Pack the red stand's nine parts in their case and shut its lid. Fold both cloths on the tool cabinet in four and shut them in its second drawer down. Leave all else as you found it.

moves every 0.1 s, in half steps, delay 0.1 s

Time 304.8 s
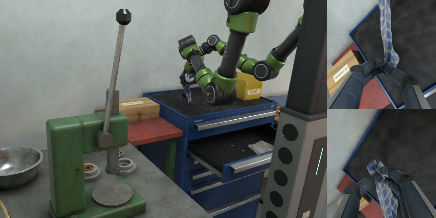C519 R547598693478597511595524482000t500491645i512505647m488503647e633571622 L537598642478585548592534482000t500508645i512498647m488496646e564583547

hold
hold
hold
hold
hold
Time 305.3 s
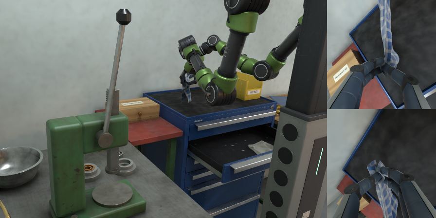C519 R547598693478597511595524482000t500491645i512505647m488503647e633571622 L537598642478585548592534482000t500508645i512498647m488496646e564583547

hold
hold
hold
hold
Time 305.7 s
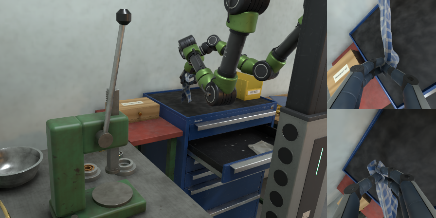C519 R547598693478597511595524482000t500491645i512505647m488503647e633571622 L537598642478585548592534482000t500508645i512498647m488496646e564583547

hold
hold
hold
hold
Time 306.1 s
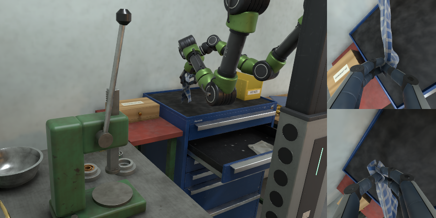C519 R547598693478597511595524482000t500491645i512505647m488503647e633571622 L537598642478585548592534482000t500508645i512498647m488496646e564583547

hold
hold
hold
hold
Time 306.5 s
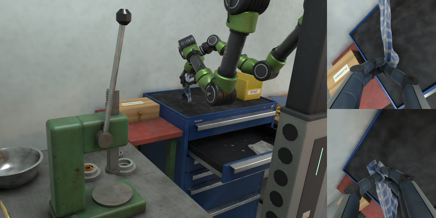C519 R547598693478597511595524482000t500491645i512505647m488503647e633571622 L537598642478585548592534482000t500508645i512498647m488496646e564583547

hold
hold
hold
hold
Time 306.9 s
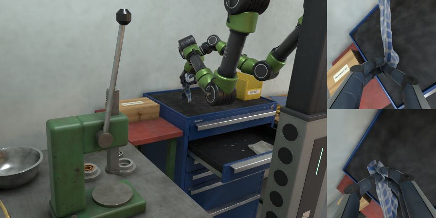C519 R547598693478597511595524482000t500491645i512505647m488503647e633571622 L537598642478585548592534482000t500508645i512498647m488496646e564583547

hold
hold
hold
R506504500499500501500 L506502497499500501500
R510510498 L511508497497498503500
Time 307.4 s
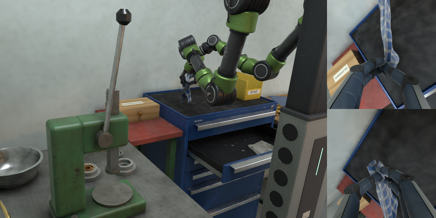C519 R547598693478597511595524482000t500491645i512505647m488503647e633571622 L537598642478585548592534482000t500508645i512498647m488496646e564583547

R517518497497498503500 L517516497494498503500
R523524496497498506500 L524524495492498503500
R528526496496498507500 L527526495490496505500
R530528495496498507500 L530528495490496505500
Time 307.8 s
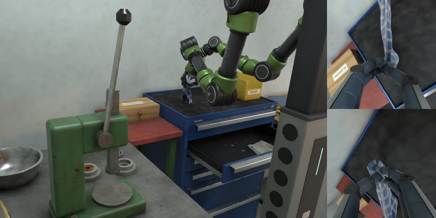C519 R549600693476597510595525482000t500491645i512505647m488503647e635572621 L539600642476586546592535482000t500508645i512498647m488496646e565583547

R532528495496500507500 L532526495489496506500
R535528494497500506500 L535526492489496506500
R537528493499500507500 L537526493487496505500
R537524493499500507500 L538524491487494505500
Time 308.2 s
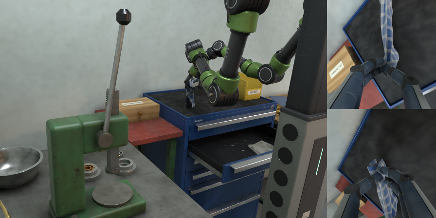C519 R553605692473596508594528482000t500492645i512505647m488503647e639574619 L544605641473587540591537482000t500508645i512498647m488496646e567583546

R538524491499500507500 L537524493487494505500
R537522493497498506500 L537524493487494505500
R537524493497498506500 L537524493487494505500
R537522493 L537522493487496505500
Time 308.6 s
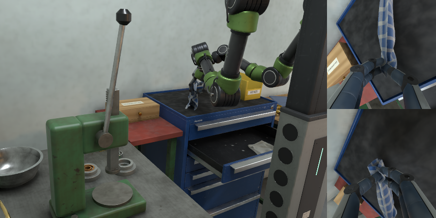C519 R559609691469595507593532482000t500492645i512505647m488503647e644577616 L549609640469589533591538483000t500508645i512498647m488496646e569583546

R536524490499500504500 L537522493490496505500
R535522492500500506500 L537522493492496503500
R538522491 L538522491492496503500
R535522492502500504500 L536522490490496502500
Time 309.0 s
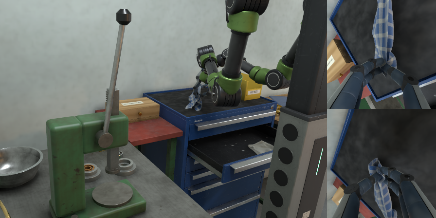C519 R565613690466594506592534482000t500492645i512505647m488503647e648579613 L555613639466590527590539483000t500508645i512498647m488496646e570583546

R538522491 L536522490490496502500
R537522493500500503500 L537520493490496502500
R537522493500500503500 L537522493492496503500
R535522492500500503500 L537522493492496503500
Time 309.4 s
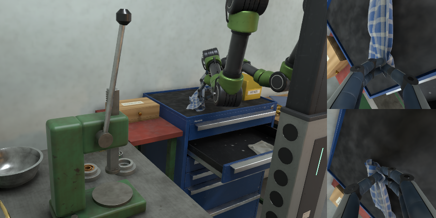C519 R570617689465593507592536482000t500492645i512505647m488503647e652581609 L561617638464591521590540483000t500508645i512498647m488496646e571583547

R537522493502500504500 L536522490492496503500
R536522490 L536522490490496502500
R536520490502500504500 L536520490490496502500
R538520491 L537520493492496500500
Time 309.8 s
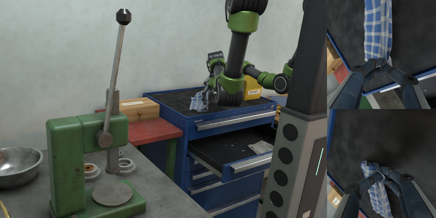C519 R576621688463593507591538483000t500492645i512505647m488503647e656582606 L566620637462591516590540483000t500508645i512498647m488496646e573583547

R537522493500500503500 L537522493493496502500
R537522493500500503500 L535522492493496502500
R529518492500500503500 L529518492493498502500
R522514493 L525514493493498502500
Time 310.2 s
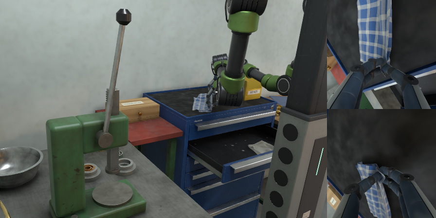C519 R582624687461592507590540483000t500492645i512505647m488503647e659583603 L572624636461591510590541483000t500508645i512498647m488496646e574583548

R515508495
R508504497
hold
hold
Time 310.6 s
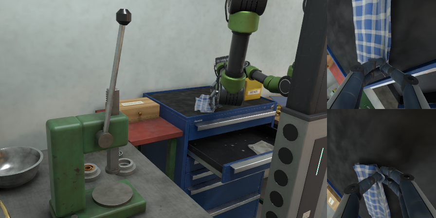C519 R585626686460591507590540483000t500492645i512505647m488503647e660584601 L575626636460591507590541483000t500508645i512498647m488496646e575583550

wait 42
Rm500480488 Lt500475485
Rt500517491i500487493m500488493 Lt500483490i500512492m500512493
Rt500500498i500503498m500505498 Lt500500497i500495498m500496498
Rt500488501i500515500m500516500 Lt500513500i500483500m500485500
Rt500485501i500516500m500518500 Lt500515501i500482500m500483501
Rt500486502i500515501m500516501 Lt500514502i500484501
